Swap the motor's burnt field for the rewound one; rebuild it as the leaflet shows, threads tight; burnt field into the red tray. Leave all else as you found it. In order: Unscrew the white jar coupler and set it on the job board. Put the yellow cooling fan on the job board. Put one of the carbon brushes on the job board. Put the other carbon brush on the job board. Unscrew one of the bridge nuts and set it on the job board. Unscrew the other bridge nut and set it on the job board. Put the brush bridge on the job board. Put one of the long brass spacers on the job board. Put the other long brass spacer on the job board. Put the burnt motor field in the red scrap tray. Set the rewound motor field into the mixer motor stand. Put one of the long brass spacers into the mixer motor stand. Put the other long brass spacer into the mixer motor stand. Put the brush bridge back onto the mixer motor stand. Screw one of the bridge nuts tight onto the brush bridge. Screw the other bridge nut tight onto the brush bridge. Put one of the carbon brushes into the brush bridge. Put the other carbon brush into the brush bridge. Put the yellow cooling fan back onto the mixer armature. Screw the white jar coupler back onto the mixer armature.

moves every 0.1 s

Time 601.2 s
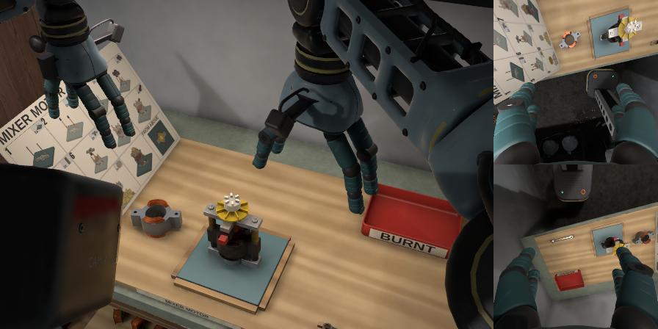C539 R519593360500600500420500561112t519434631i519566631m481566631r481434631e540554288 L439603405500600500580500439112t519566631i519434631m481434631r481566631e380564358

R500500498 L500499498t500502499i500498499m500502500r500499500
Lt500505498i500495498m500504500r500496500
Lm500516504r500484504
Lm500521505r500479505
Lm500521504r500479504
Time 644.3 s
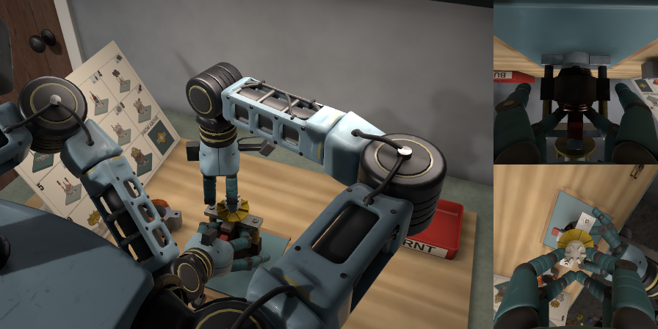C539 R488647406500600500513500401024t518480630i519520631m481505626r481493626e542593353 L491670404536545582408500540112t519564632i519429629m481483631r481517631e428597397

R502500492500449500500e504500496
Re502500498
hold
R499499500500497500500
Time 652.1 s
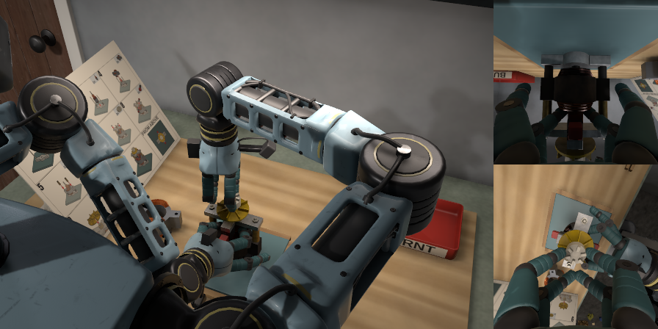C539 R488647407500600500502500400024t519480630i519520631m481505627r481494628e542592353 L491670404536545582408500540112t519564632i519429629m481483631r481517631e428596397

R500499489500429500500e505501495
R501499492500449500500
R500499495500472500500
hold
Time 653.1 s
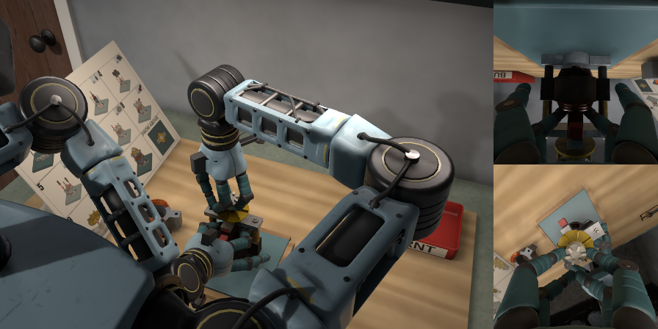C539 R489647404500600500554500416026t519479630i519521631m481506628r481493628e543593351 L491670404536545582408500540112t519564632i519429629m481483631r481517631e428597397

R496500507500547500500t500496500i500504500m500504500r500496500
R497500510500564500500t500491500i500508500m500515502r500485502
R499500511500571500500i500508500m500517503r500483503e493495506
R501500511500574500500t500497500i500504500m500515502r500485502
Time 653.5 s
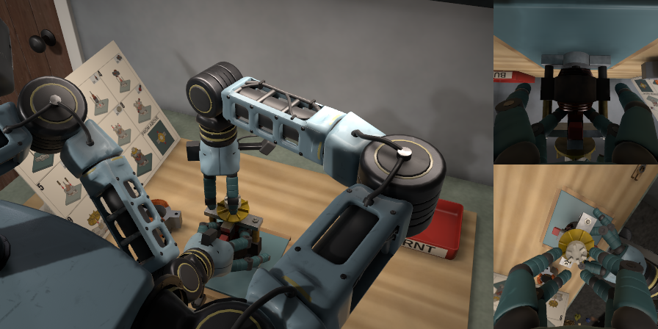C539 R488647407500600500505500400037t519473631i519527631m481514629r481486629e542593353 L491670404536545582408500540112t519564632i519429629m481483631r481517631e428597397

R503499511500575500500i500499500m500510501r500490501
R506500510500575500500i500499500m500506501
R508500508500575500500i500499500r500497501e499495500
R510500506500575500500
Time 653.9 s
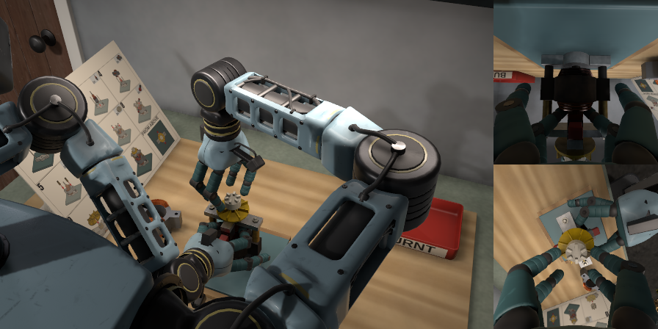C539 R490647411500600500420500440040t519472631i519528631m481527631r481473631e541591354 L491670404536545582408500540112t519564632i519429629m481483631r481517631e428596397

R510499503500575500500
R511499501500575500500
R511500498500575500500e505497495
R511500496500574500500e506494493
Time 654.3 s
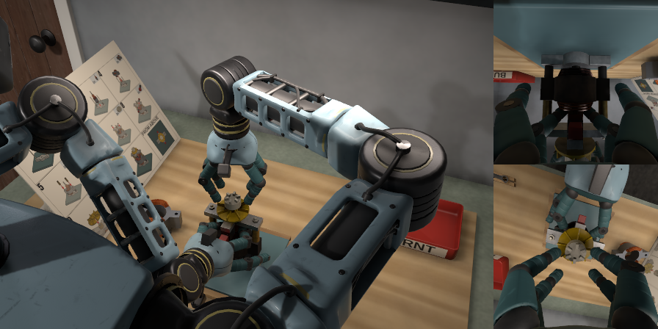C539 R493647411500600500403500523040t519472631i519528631m481528631r481472631e542590352 L491670404536545582408500540112t519564632i519429629m481483631r481517631e428596397

R509500494500574500500e506494493
R508500492500575500500e506495493
R506500490499575500500e506496493
R504500489499575500500e506497493
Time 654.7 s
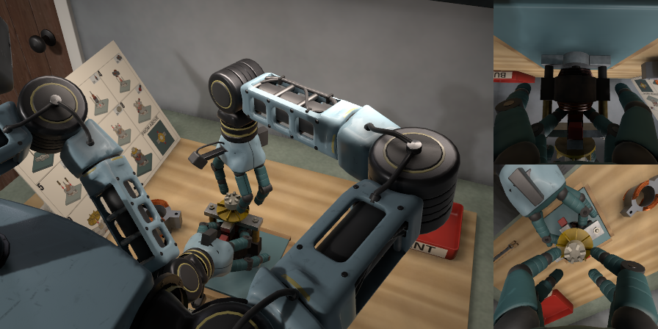C539 R496647409500600500455500589040t519472631i519528631m481528631r481472631e544588350 L491670404536545582408500540112t519564632i519429629m481483631r481517631e428596397

R501499488500575500500e505494493
R498499488500575500500e504494494
R496500488500575500500e503494495
R494500490500575500500e501494497
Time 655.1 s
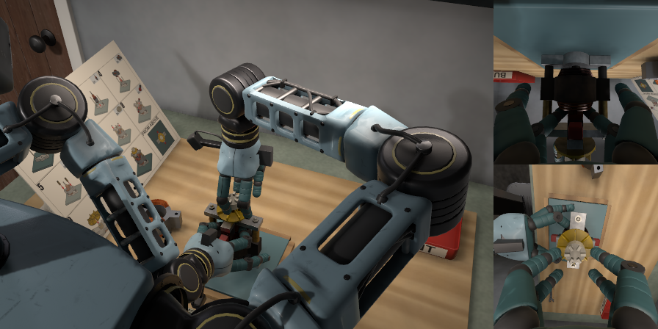C539 R496647405500600500540500592040t519472631i519528631m481528631r481472631e546586347 L491670404536545582408500540112t519564632i519429629m481483631r481517631e428596397

R492500491500575500500e499494499
R490500493500575500500e497493501
R488500495500575500500e496493502
R488499498500574500500e494492504
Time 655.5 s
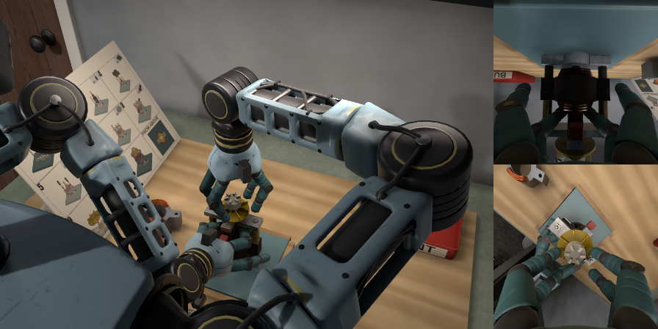C539 R494647402500600500596500528040t519472631i519528631m481528631r481472631e545584347 L491670404536545582408500540112t519564632i519429629m481483631r481517631e428597397

R488500499500571500500e493493505
R491499500500551500500
hold
hold
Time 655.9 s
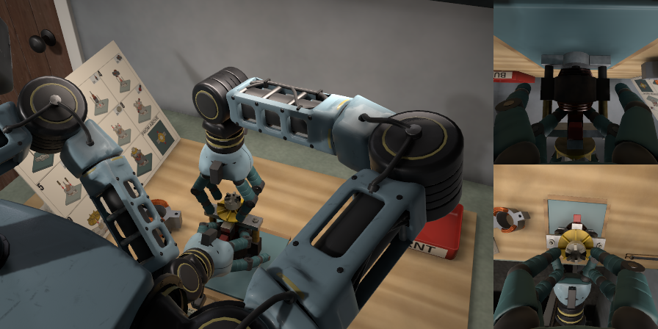C539 R491647402500600500594500465040t519472631i519528631m481528631r481472631e544582348 L491670404536545582408500540112t519564632i519429629m481483631r481517631e428597397

hold
hold
hold
Rt500511501i500489500m500489500r500511500
Rt500502500i500495499m500495499r500505499
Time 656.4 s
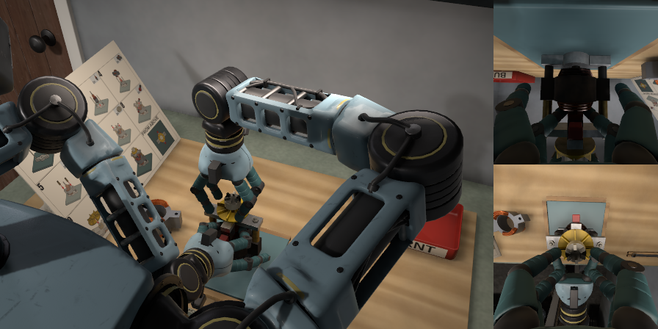C539 R491647402500600500593500463040t519472631i519528631m481527631r481473631e544582348 L491670404536545582408500540112t519564632i519429629m481483631r481517631e428597397

R500501500t500503500i500496500m500496500r500504500
R500501500500499500500t500501500i500495500m500495500r500505500
Rt499500500i500496500m500496500
Rt500499500i500499500m500496500
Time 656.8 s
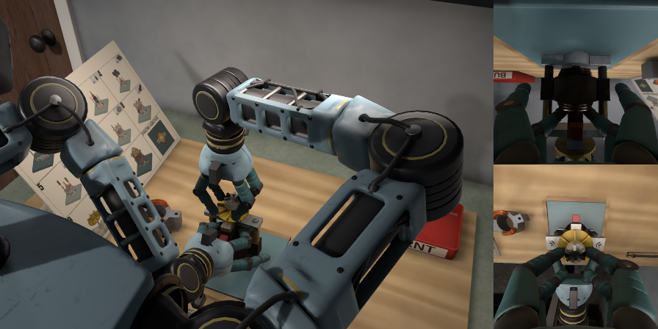C539 R491647402500600500593500464028t519477631i519521631m481519631r481481631e544582348 L491670404536545582408500540112t519564632i519429629m481483631r481517631e428597397

R499500500500499500500t500503499i500496499m500497499r500503499
R499500500500495500500t500507498i500491497m500493497r500507497
R502499499500478500500t500506499i500492498m500495498r500505498
R506499499500458500500t500506499i500491497m500495498r500505498
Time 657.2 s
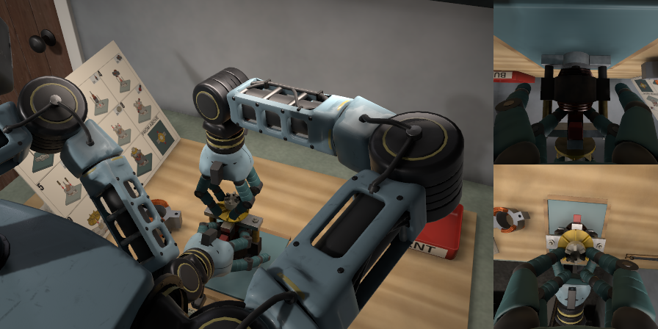C539 R491647402500600500596500472026t519479630i519521631m481514629r481487629e544583348 L491670404536545582408500540112t519564632i519429629m481483631r481517631e428597397

R509499500500443500500e506504495
R510500501500436500500i500490497r500503499
R509500503500433500500t500506498i500489497m500497499r500503499
R509500505500432500500t500507498i500488496m500497499r500504499
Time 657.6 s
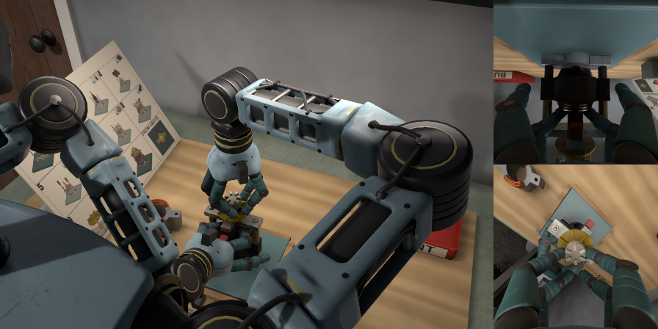C539 R494647403500600500592500540026t519479631i519520631m481511628r481490628e546585347 L491670404536545582408500540112t519564632i519429629m481483631r481517631e428597397

R507500507500432500500e501506501
R506499508500435500500e499503502
R503500506500453500500e499503502
hold
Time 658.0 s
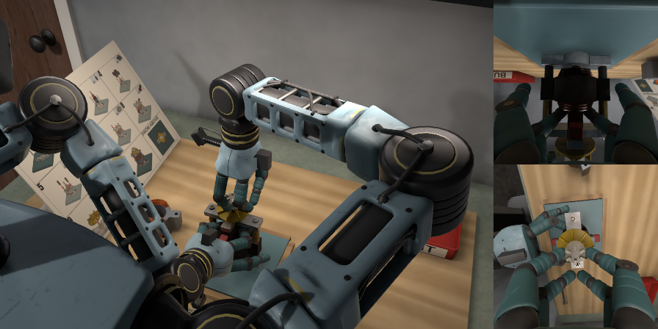C539 R496647405500600500547500588025t519479631i519520631m481509627r481492628e546586347 L491670404536545582408500540112t519564632i519429629m481483631r481517631e428597397

R500500501
hold
hold
hold
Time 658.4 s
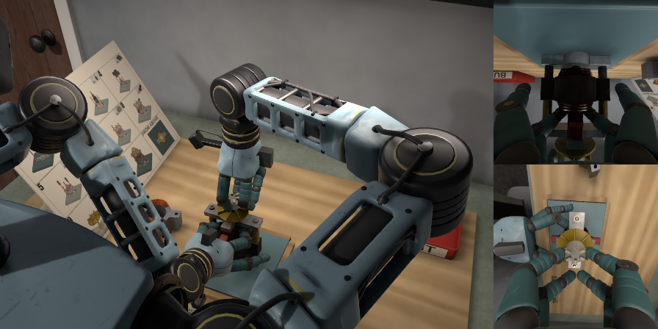C539 R497647405500600500534500594025t519479631i519520631m481509627r481492628e546587347 L491670404536545582408500540112t519564632i519429629m481483631r481517631e428597397

R500495500
R500490500
R499486500
R499486500
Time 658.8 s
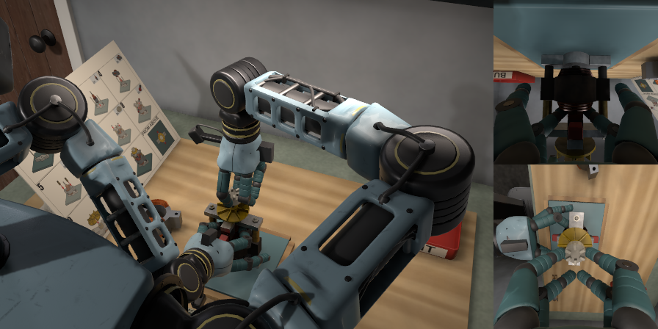C539 R497645405500600500535500594025t519479631i519520631m481509627r481492628e546586347 L491670404536545582408500540112t519564632i519429629m481483631r481517631e428596397

R499490500
hold
hold
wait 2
Lm500491500r500511500
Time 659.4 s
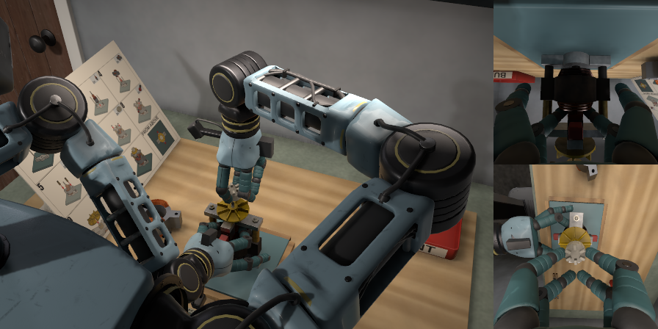C539 R497642405500600500535500594025t519479631i519520631m481509627r481492628e546585347 L491670404536545582408500540112t519564632i519429629m481483631r481517631e428596397

Lm500489499r500511499
Lm500489499
R499499499 Lm500488499r500511499
Lm500497500r500503500
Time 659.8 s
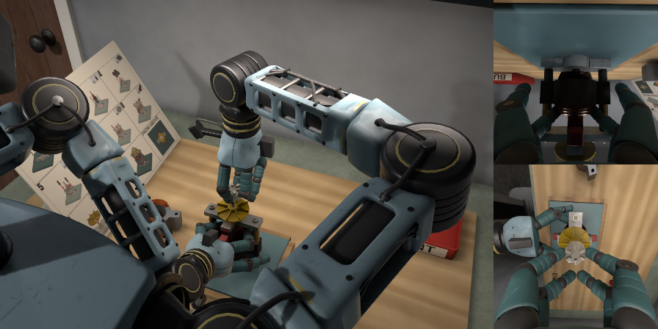C539 R497642406500600500535500594025t519479631i519520631m481509627r481492628e546585347 L491672404536546582408500540112t519564632i519429629m481472630r481527630e428597397

Lm500503501r500499501
Lm500508502r500496502
Lm500509502r500494503
Lm500504500r500497501
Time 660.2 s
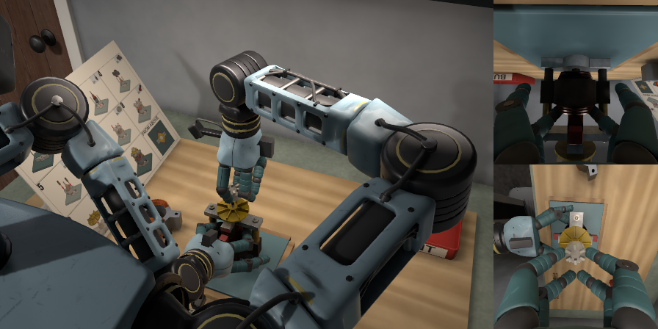C539 R497642405500600500535500594025t519479631i519520631m481509627r481492628e546585347 L491671404536546582408500540112t519564632i519429629m481476632r481525632e428597397

hold
Lm500502498r500498498
Lm500503497r500498497
Lr500499497
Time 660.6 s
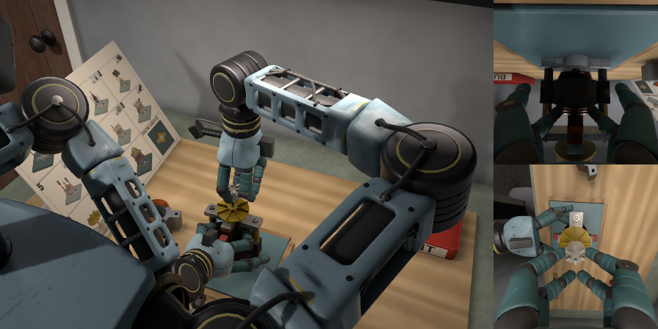C539 R497642405500600500535500594025t519479631i519520631m481509627r481492628e546585347 L491671404536546582408500540112t519564632i519429629m481476631r481524631e428597397

Lm500503497r500498497
R507499498500502500500 L498497497m500504498
R521499495500506500500 L496492492
R540499492500510500500 L493486486
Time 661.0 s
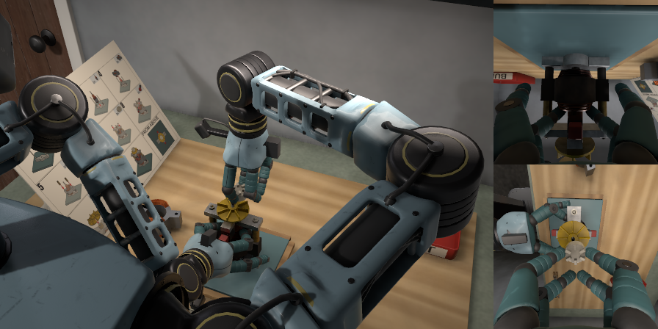C539 R499642405499600500537500593025t519479631i519520631m481509627r481492628e547585345 L490671403536546582408500540112t519564632i519429629m481478629r481523628e428596397

R557500489500515500500e524503467 L491480479m500498503r500501503
R568502487500518499500 L488476473m500497503
R573506486500519499500 L486474469500500501500m500497502
R572513486500519499500 L477473472494496497500
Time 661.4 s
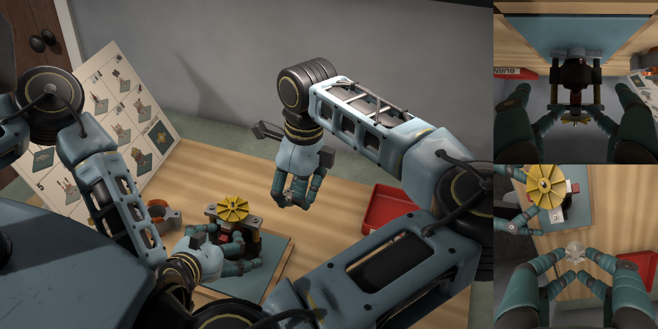C539 R521643401499600500554500584025t519479631i519520631m481509627r481492628e556587333 L487663395536546581408500540112t519564632i519429629m481476631r481524631e428592397

R570523486500519500500 L463474481483491491500e470484519
R568531487500518499500 L447475495471483485500e443480531
R565537488500518499500 L435478506462475482500e416486538
R564539488499517499500 L429479515457468481500e391496536
